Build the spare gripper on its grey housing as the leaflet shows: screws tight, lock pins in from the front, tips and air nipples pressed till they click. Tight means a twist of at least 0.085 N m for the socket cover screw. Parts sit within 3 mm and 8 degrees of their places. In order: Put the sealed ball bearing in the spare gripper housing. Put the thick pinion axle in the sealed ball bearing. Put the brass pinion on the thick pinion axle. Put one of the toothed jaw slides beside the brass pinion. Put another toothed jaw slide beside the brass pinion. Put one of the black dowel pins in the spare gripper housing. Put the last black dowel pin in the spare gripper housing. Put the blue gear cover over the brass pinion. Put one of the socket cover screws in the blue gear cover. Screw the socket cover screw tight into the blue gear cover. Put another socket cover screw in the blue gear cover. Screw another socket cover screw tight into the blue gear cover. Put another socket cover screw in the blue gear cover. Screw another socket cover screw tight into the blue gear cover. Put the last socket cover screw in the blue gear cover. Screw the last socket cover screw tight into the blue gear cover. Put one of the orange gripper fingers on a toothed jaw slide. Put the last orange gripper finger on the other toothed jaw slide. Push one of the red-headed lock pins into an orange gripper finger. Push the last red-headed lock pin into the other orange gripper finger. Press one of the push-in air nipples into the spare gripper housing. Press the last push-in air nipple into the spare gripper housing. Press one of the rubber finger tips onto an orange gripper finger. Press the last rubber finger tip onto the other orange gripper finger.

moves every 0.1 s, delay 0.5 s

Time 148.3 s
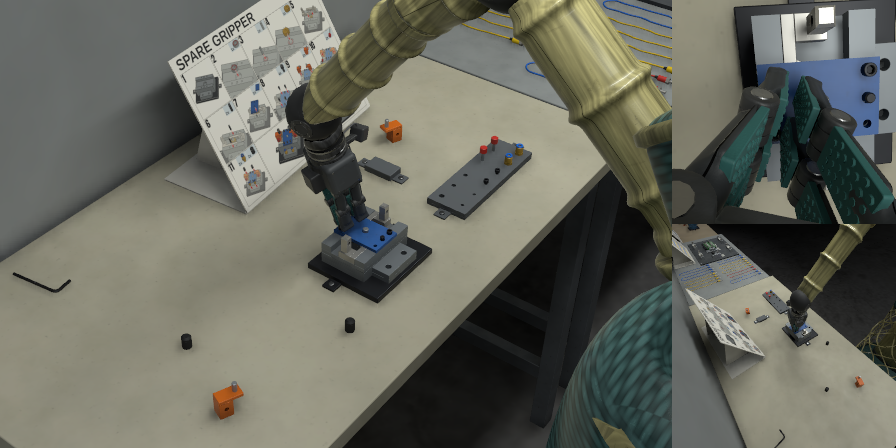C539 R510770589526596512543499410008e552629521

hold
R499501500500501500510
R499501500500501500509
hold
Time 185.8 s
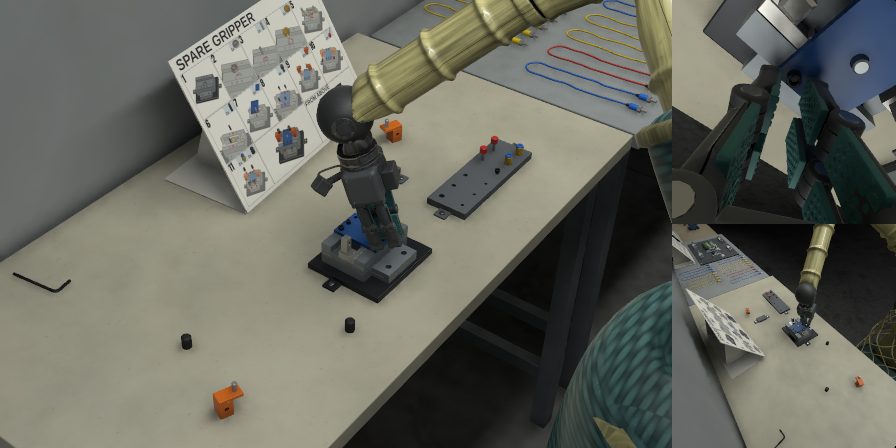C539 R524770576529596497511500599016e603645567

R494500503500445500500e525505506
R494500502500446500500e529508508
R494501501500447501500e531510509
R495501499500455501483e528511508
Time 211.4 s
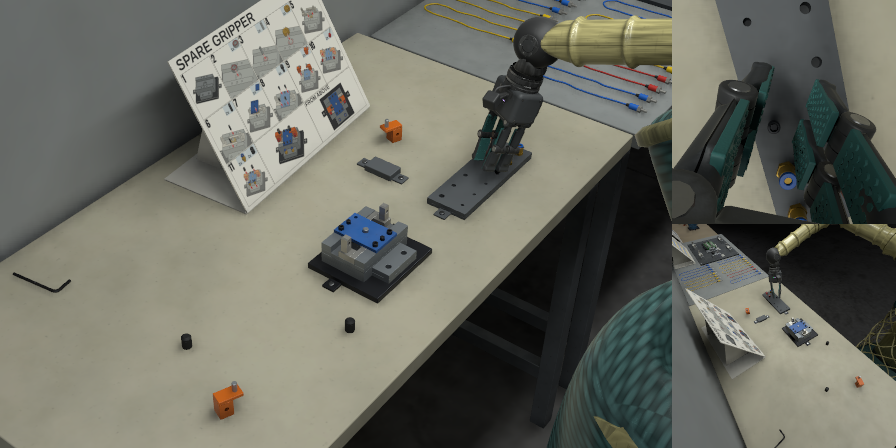C539 R576778640473596488462501592026e682690575

R500503498
R500507498e501506501
R500508499
R500507500
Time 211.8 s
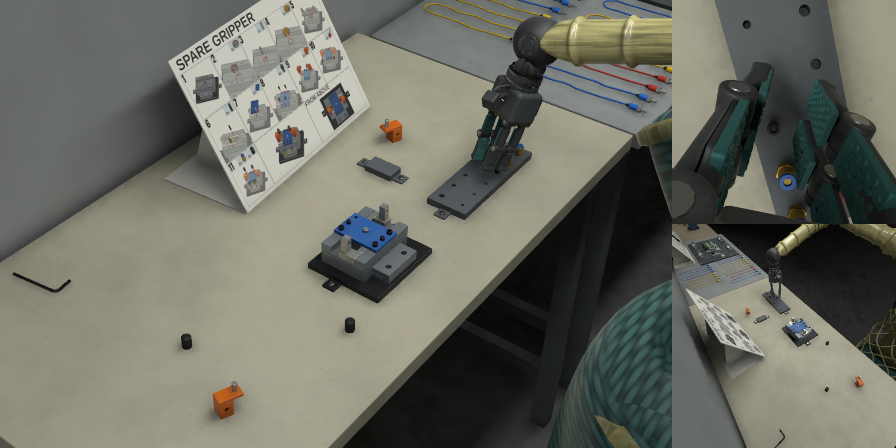C539 R575778640473596488462501592026e682689575

R500504500
hold
hold
R500499499500500500474
R499499499
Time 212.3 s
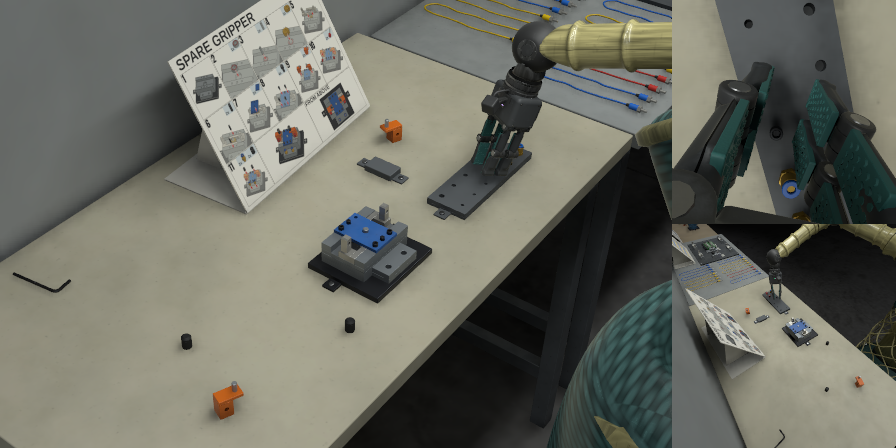C539 R575780639473596488462501592026e682691576

hold
hold
hold
hold
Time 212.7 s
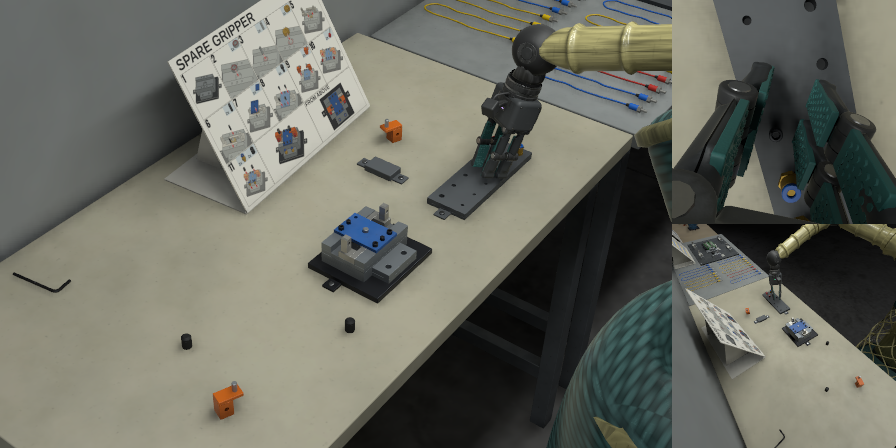C539 R575781640473596488462501592026e681691576

R500494499
R499488499
R498479498501499500500
R494473494500496500500
R479474482500484500500
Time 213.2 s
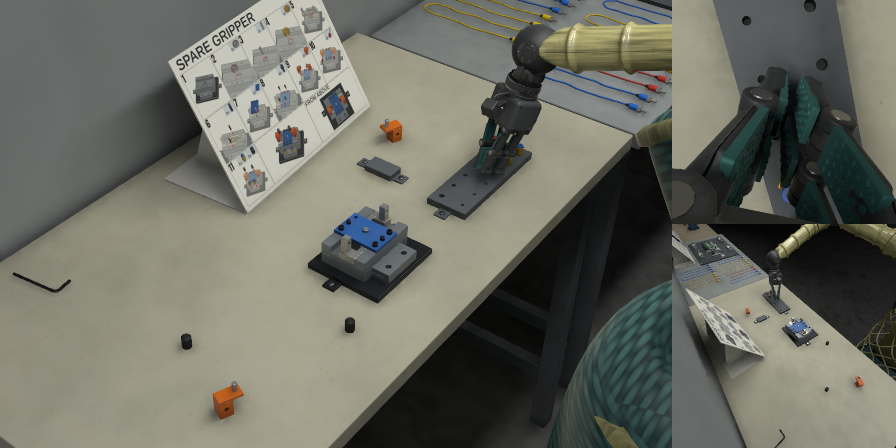C539 R575781640473596488462501592008e681691576

R462480470500472500500
R452485463500466499500e461482512
R450487460500463499500e456484512
R449487459500462500500e453485511
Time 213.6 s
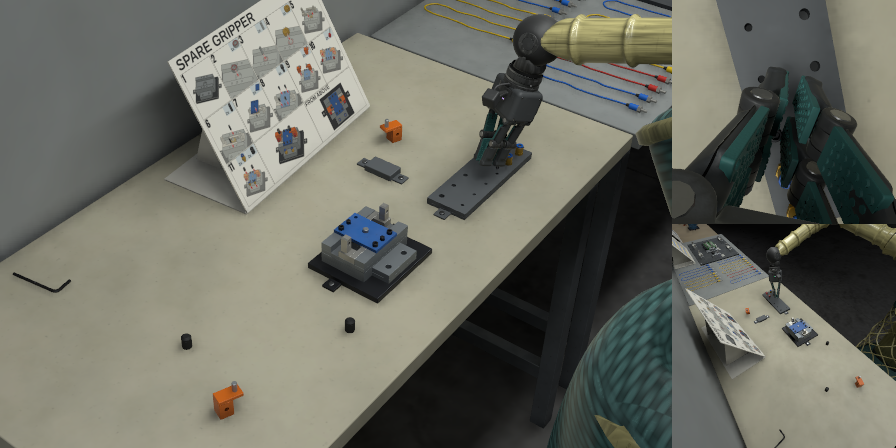C539 R575775639473596489461500592008e682690575

R449487459500462500500e452487509
R449489460499462500500
R451490462499463500500
R452489463500463501500
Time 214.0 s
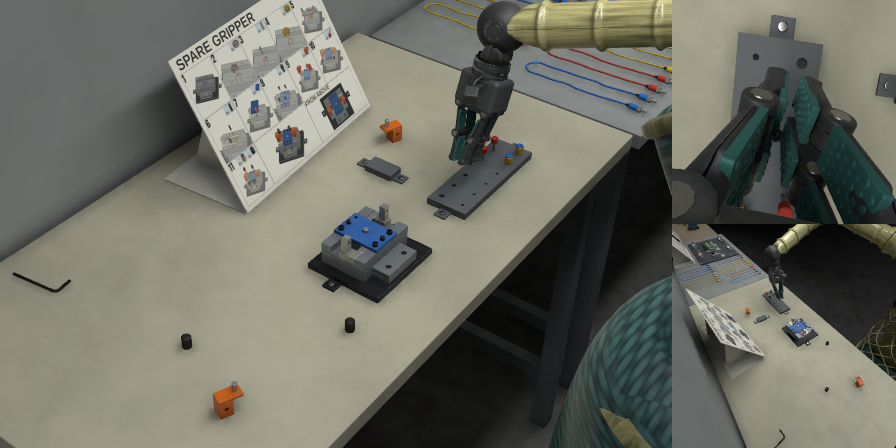C539 R559767627481596478426500567008e672682578

R456491466500464501500e450493502
R462499470499467500500e452498501
R467508475499473500500
R478514483500484501500
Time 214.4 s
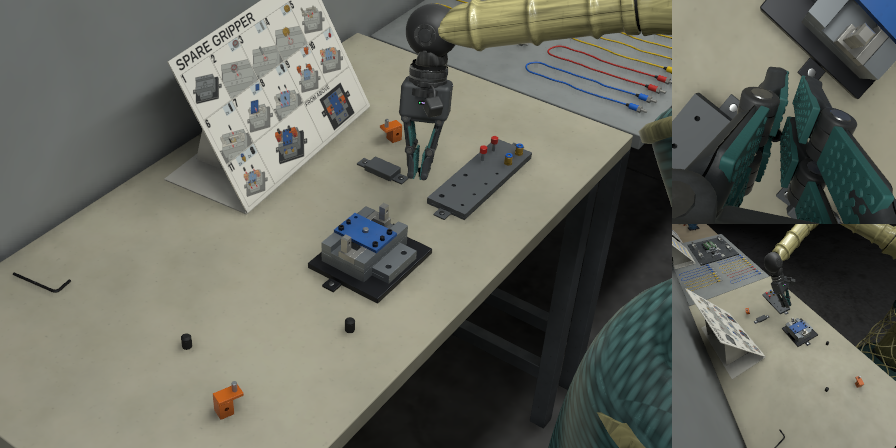C539 R537761609497596471401501515008e649674581

R491515492500494501500
R500513499
R501508501
R500503500
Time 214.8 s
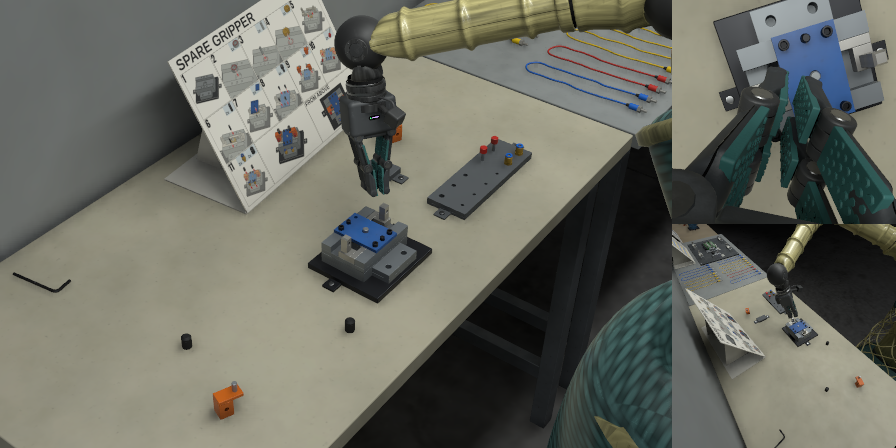C539 R520759595510596473405501468008e625670582

hold
hold
hold
hold
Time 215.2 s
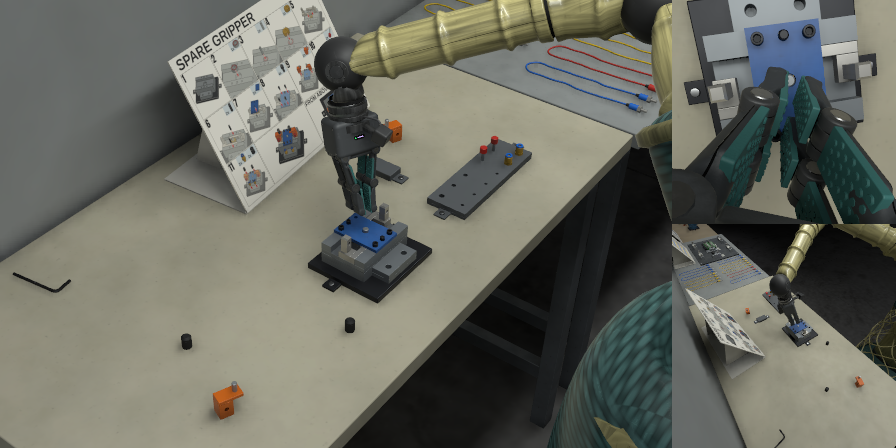C539 R514765591514596474411500454008e617672582

hold
hold
R501500500
hold
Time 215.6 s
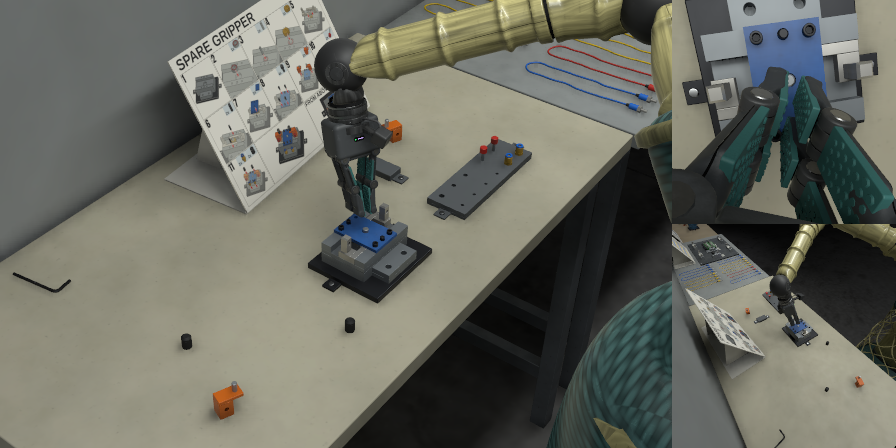C539 R514766591514596474411500454008e617673582

hold
R499499499
hold
R500502499501500500500
R500505499502501502500
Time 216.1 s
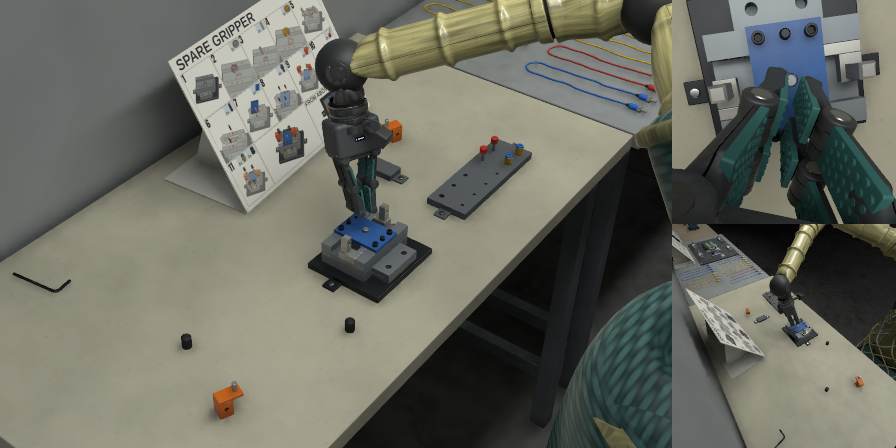C539 R514766591514596474411500454008e618673582

R500506499502501503500
R501505499
R500505500
R499506500
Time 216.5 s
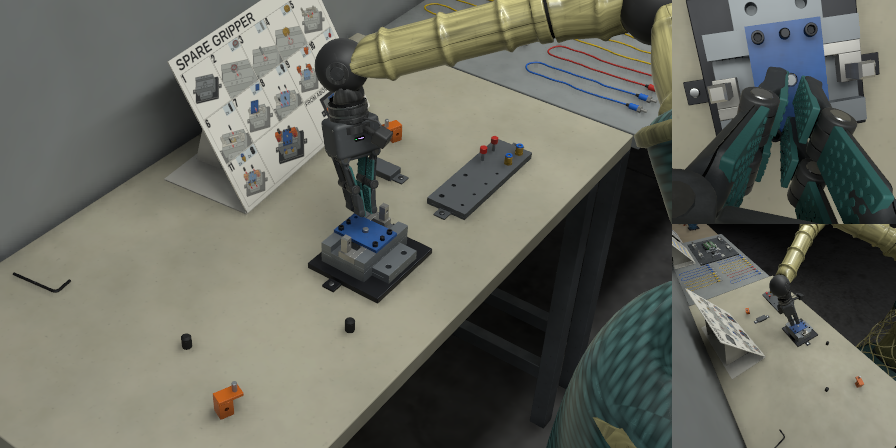C539 R514766591513596474411500454008e618673582

R499505499
R500502499
hold
hold
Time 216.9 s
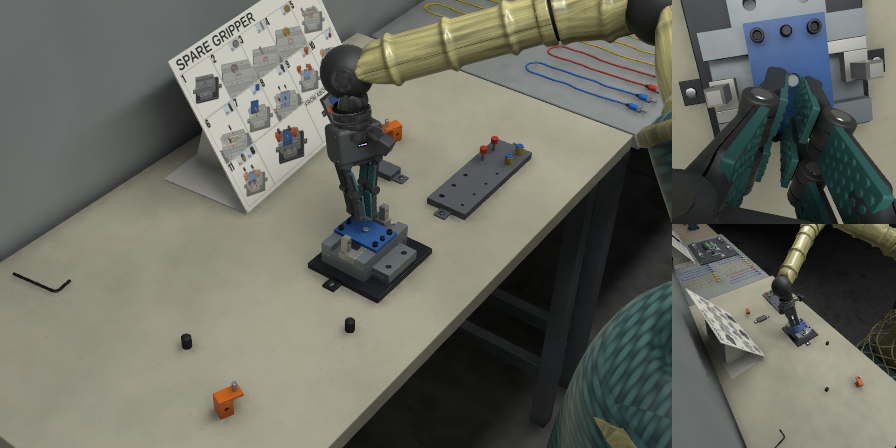C539 R514768591511597476411499455008e619673583

R497500498498522499500e505502501
R493500498497545498500
R492500499498554498500
R493500501499554499500e517490497
R494500502500552500500e518488496
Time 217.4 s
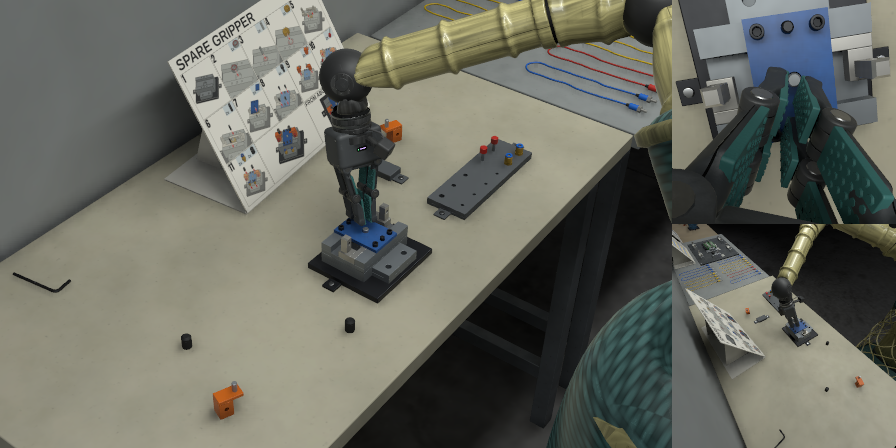C539 R514770591511597476411499455008e619674583

R494500503500550500500e513484494
R495500504500549499500
R496500504500548499500
R497500505500547500500
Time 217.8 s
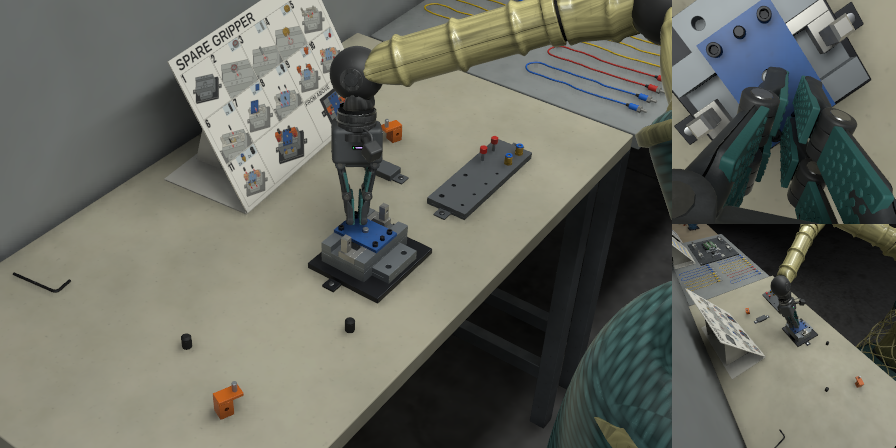C539 R512770591498596471400500507008e622672582

R498500505500545500500e484462481
R499500505499544499500
R500500505499543499500
R501500505500543499500
